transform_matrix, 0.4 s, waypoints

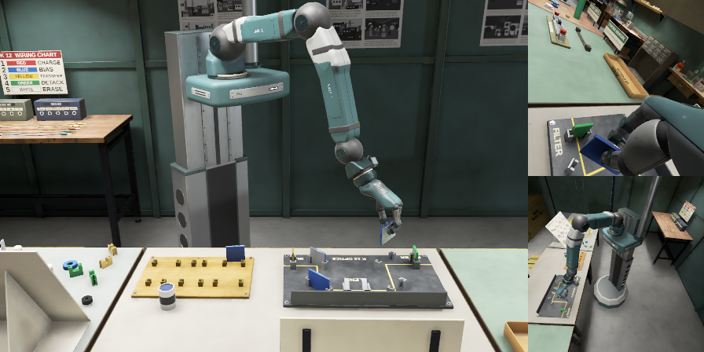R 638 124 123, 4 14 -99, 100 0 4, 2, tips 15 37 124, 22 52 126, 4 55 125. Base. Camera 1389 -855 728, -75 56 -35, 60 80 -2
matrix: -0.006 0.999 0.037 0.638 0.990 0.001 0.138 0.124 0.138 0.037 -0.990 0.123; gripper: 0.002; thumb: 0.015 0.037 0.124; index: 0.022 0.052 0.126; middle: 0.004 0.055 0.125
base: 0.000 0.000 0.000

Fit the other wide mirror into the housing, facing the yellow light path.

matrix: 0.010 0.999 0.043 0.639 0.990 -0.016 0.138 0.117 0.139 0.041 -0.989 0.086; gripper: 0.000; thumb: 0.015 0.045 0.121; index: 0.020 0.046 0.123; middle: 0.004 0.053 0.124
